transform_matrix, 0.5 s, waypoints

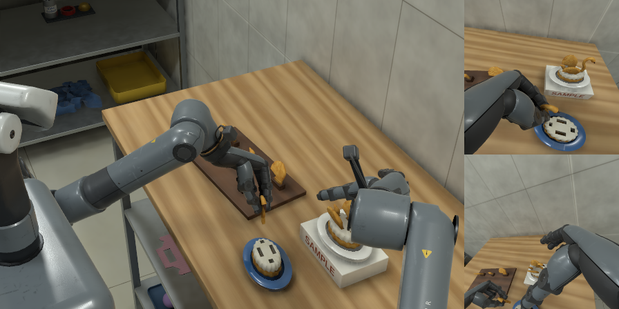R 571 -52 311, 2 81 -59, 99 -10 -11, 96, tips 17 -13 122, 29 106 124, 6 107 125, -18 107 121. L 539 171 116, -6 -64 -77, -93 -24 27, 0, tips 16 -36 124, 24 -54 125, 6 -52 124, -13 -41 60. Base. Camera -28 -659 1029, 41 67 -62, 86 -52 0
right matrix: 0.147 0.989 0.015 0.571 0.579 -0.098 0.810 -0.052 0.802 -0.110 -0.587 0.311; gripper: 0.096; thumb: 0.017 -0.013 0.122; index: 0.029 0.106 0.124; middle: 0.006 0.107 0.125; ring: -0.018 0.107 0.121
left matrix: 0.361 -0.931 -0.061 0.539 -0.731 -0.242 -0.638 0.171 0.580 0.275 -0.767 0.116; gripper: 0.000; thumb: 0.016 -0.036 0.124; index: 0.024 -0.054 0.125; middle: 0.006 -0.052 0.124; ring: -0.013 -0.041 0.060
base: 0.000 0.000 0.000

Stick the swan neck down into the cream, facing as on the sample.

left matrix: 0.346 -0.931 -0.115 0.515 -0.743 -0.197 -0.639 0.098 0.573 0.307 -0.760 0.102; thumb: 0.017 -0.042 0.122; index: 0.024 -0.048 0.123
